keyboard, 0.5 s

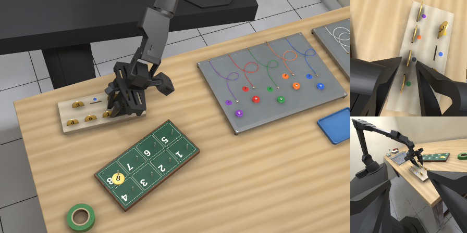R -431 773 673, 98 20 -5, -7 10 -99, 66. L -111 925 598, -45 88 -17, -30 3 95, 27. Camera 960, 4 84 53, 100 -5 0

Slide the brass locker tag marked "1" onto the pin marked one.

L> d3 f2 s2
